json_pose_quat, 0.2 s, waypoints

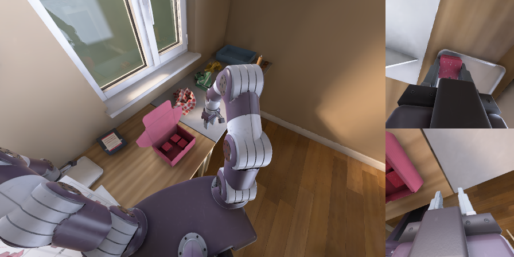R 426 -274 904, 0 -1 -100, 34 -94 1, 40. L 324 507 810, -16 13 -98, 69 73 -1, 47. Base. Camera 12 -23 1517, 55 -20 -81, -33 -94 0
{"right": {"position": [0.426, -0.274, 0.904], "rotation": [0.004, 0.985, 0.174, 0.002], "gripper": 0.040}, "left": {"position": [0.324, 0.507, 0.810], "rotation": [0.099, -0.368, -0.924, -0.033], "gripper": 0.047}, "base": [0.000, 0.000, 0.000]}

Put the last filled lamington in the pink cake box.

{"right": {"position": [0.426, -0.274, 0.905], "rotation": [0.003, 0.985, 0.174, 0.002]}, "left": {"position": [0.327, 0.503, 0.857], "rotation": [0.099, -0.380, -0.919, -0.034], "gripper": 0.043}}
